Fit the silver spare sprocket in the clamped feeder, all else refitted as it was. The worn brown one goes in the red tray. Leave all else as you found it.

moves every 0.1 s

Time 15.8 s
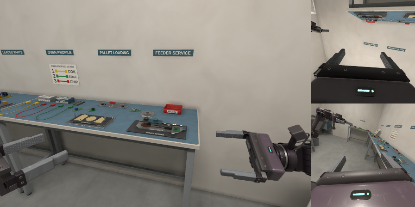C520 R541568332404507527523467591110e613604249 L437555322558507581418500558110e377607224 E489520

R500499499 L500499499
R500498499 L500498499
R500494499e500494500 L499494499e500495500
R500489499e500489500 L499489498e501490500
R500485498e500484500 L500485498e501485499
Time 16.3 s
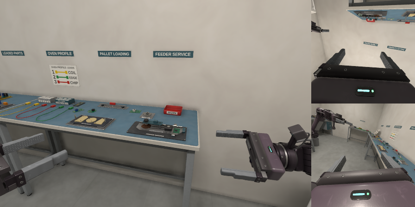C520 R541568332404507527523467591110e613604249 L437554322558507581418500558110e377607224 E489520

R500481498e500480500 L500481498e500481500
R499476499e501477501 L500476499e499477501
R499473499e501476503 L500473499e497474503
R500474499e501477503 L500475499e497475502
R500477499e501478501 L500478499e499478501
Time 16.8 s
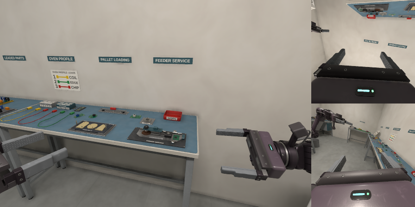C520 R541566332404507527523467591110e613603249 L437553322558507581418500558110e376606225 E489520

R500479499e500479500 L500479499e500480500
R500479498e500479500 L499479498e500480500
R500480498e500480500 L499480498e501481500
R500480499e500479500 L500480499e500480500
R500479499e501478501 L500479499e499479500
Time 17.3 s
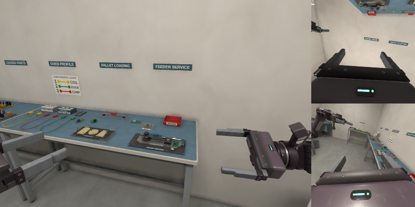C520 R541567332404507527523467591110e613604249 L437553322558507581418500558110e377607224 E489520

R500479499e501479501 L500479499e500480500
R499479499e500479501 L500479498e500480500
R499479499e500479501 L500479498e500479500
R500479498e500479500 L499479499e500479500
R500479498e500478500 L499479499e500479500
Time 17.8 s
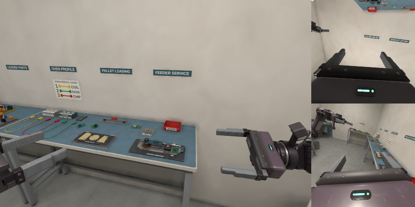C520 R541567332404507527523467591110e613603249 L437553322558507581418500558110e376606224 E489520

R500478498e501478501 L500478498e500479501
R500479499e501479501 L500479498e500480501
R500480499e500480501 L500480499e500481500
R500480499e500480500 L500480499e500480500
R500479498e500479500 L500479499e500480500
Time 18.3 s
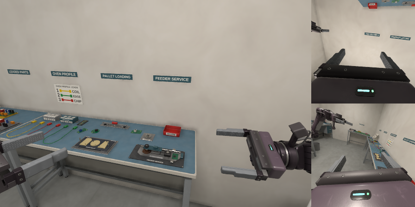C520 R541567332404507527523467591110e613605249 L437553322558507581418500558110e376607224 E489520

R499480498e500479500 L500480498e501481499
R499483499e500480499 L499483498e503484498
R500488499e500484498 L499488498e503488498
R500493499e500491499 L500493499e501493499
hold
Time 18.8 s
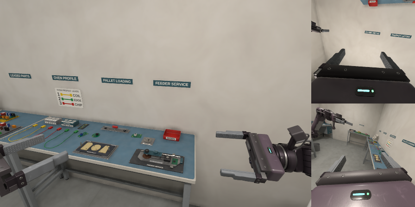C520 R541569332404507527523467591110e613604248 L437555322558507581418500558110e378608224 E489520

hold
R500498498
R500498498
hold
hold
B504502498
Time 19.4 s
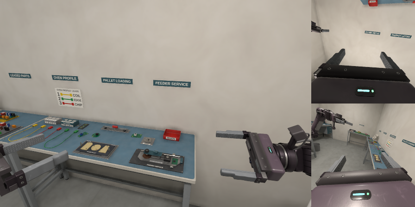C520 R541568332404507527523467591110e613604248 L437555322558507581418500558110e377607224 E489520

B510504496
L498500500 B515505493
B520507491
B526510489
B531512486
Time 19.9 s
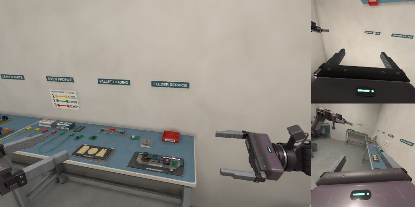C520 R541568333404507527523467591110e613604249 L437555322558507581418500558110e377607224 E489520

B534512484
B538514483
B542515481
B546516479
B549518478
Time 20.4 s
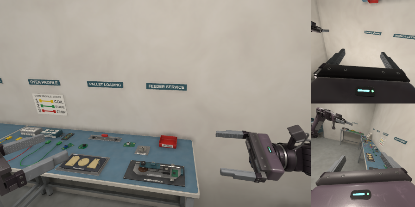C520 R541568333404507527523467591110e612604251 L437555322558507581418500558110e376607228 E489520

B552519477
B554519475
B556519474
B557520474
B557521475
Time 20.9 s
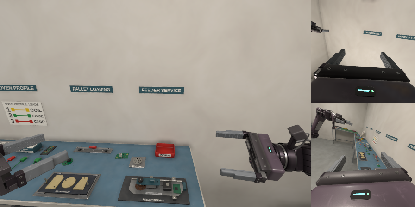C520 R541568332404507527523467591110e613604249 L437555322558507581418500558110e377607224 E489520

B557521474
B557520474
B556519475
B554519476
B552519476
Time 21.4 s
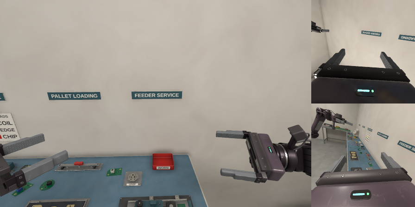C520 R541568332404507527523467591110e613604248 L437555322558507581418500558110e378607223 E489520

B550518477
B548517478
B544516480
B539515482
B536513484
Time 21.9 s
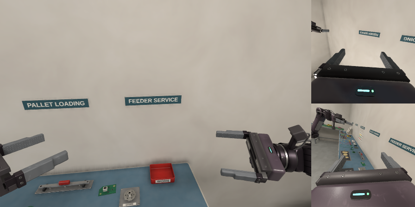C520 R541568332404507527523467591110e613604248 L437555322558507581418500558110e378607223 E489520

B531511486
B527510488
B521508490
B516506492
B511504495
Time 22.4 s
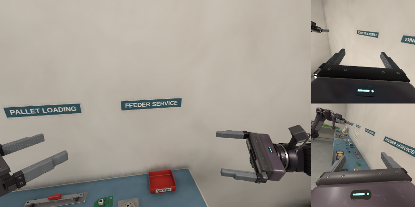C520 R541568332404507527523467591110e613604248 L437555321558507581418500558110e378607224 E489520

B506502498
hold
hold
E500502
E499518
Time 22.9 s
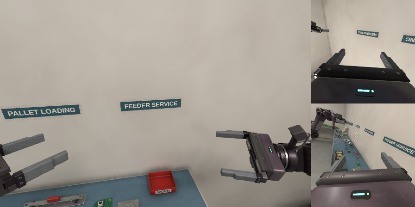C520 R541568332404507527523467591110e613604249 L437554322558507581418500558110e377608224 E489520

E497548
E495581
E493608
E493619
E493612
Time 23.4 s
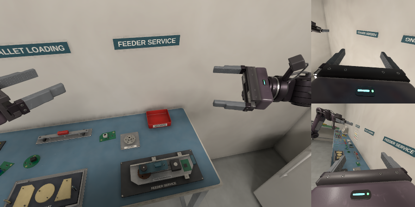C544 R538558336403507524520467592110e612593254 L434544322555507583417500555110e378597223 E487545

E495588
E497553
hold
hold
hold
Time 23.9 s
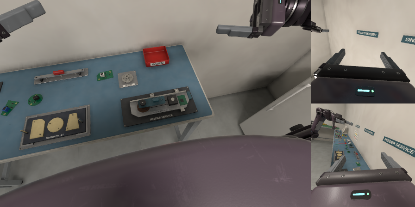C562 R536551341403507522518467593110e612587261 L433538326554507584416500554110e378590224 E486562

hold
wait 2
R499506501500499499460 L503505498499500502460
R497514504499499497460 L508513498498500504460
R494526507497498494460 L514523498496501508460
R493538509496496491500 L518531497494501512460
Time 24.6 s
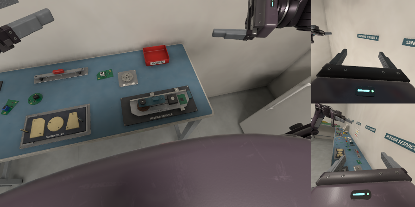C562 R535556343403510520516467593110e614584262 L435542325553512584416498554099e377589224 E486562

R492546508495495488460 L520534497493502515460
R492550506494495485460 L521535497492503516467
R493551500493494484460 L520533497492503516500
R494550494493494484468 L518531497492504516500e489474521
R496547488494495483500e504467513 L516530496491504516500e495482532
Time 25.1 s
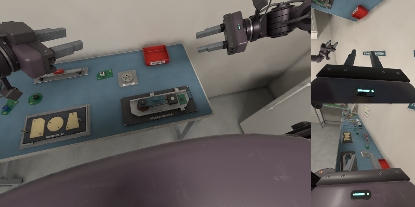C562 R530585345408539505496478598035e619565268 L447562324549541577423480560044e370576228 E486562

R499546483494495483500e500482513 L516529496491505515500e500484537
R500546478493495484500e496498513 L517528497491506515500e501483539
R500547475493495484500 L517528497491506515500e505482541
R500547476494495485500 L516527497491506515500e508482541
R499545479495496486500 L516527497491507515500e511481540
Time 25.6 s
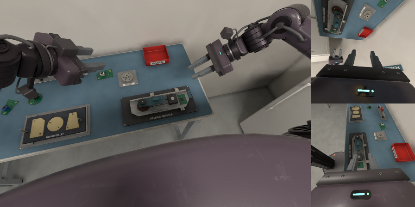C562 R530612335424565491483494598032e618564274 L456578323540566563437470572044e372566249 E486562

R499536485497497490500 L516527496490507514500e513480539
R499525491498498494500e495506507 L516527496490507513500e514476536
R500516494499499496500e498500506 L516527497490508513500e517472533
R500508497e498500503 L516527497490508513500e518471534
R500503498e498502503 L516528496489508513500e522475533
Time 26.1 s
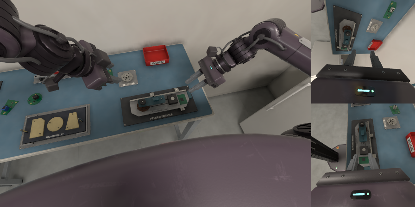C562 R530625331433573486479500598032e616567277 L466593322528585544456470585044e380552268 E486562

Re498502503 L516528496489509512500e526478531
R499499499 L516529496489509511500e530481529
L517529497489509511500e532479528
L517531497488510510500e535480526
L518533497488510510500e539483525
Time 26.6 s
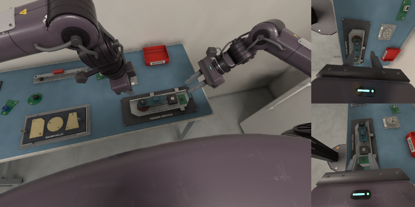C562 R530625331433573486479500598032e616567277 L474608321514596523476481595044e397540284 E486562

L517535497489509509500e544483523
L515536497489508508500e543484519
L510531498491507506500e537489514
L506523498495505504500e528495509
L502514498497503502500e515500505
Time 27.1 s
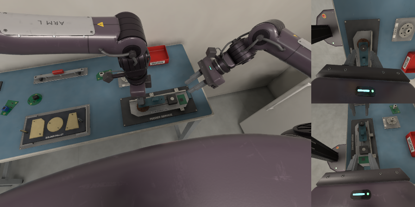C562 R529625331433573486479500598032e615567277 L482627321501600502493498600044e418534293 E486562

L500508498499505500500e506502502
L499503498500523499500
L499500499500543500500
L500499499500551500500
L500500498500553500500
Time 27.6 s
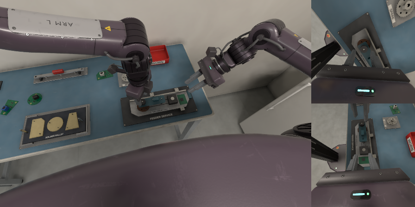C562 R529625331433573486479500598032e615567277 L482631321500600500547500588044e421530293 E486562

L500499498500554500500
L499499499500552500500
L499499499500542500500e509486498
L500500499500532499500e525467492
L501500499500528499500e547447483
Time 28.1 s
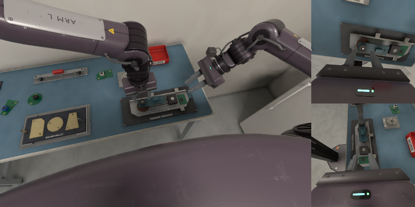C562 R530625331433573486479500598032e616567277 L483631320500600500598500522044e428518290 E486562

L499498498500524500500e556450478
L498498498500514500500e535474485
L498499499
hold
hold
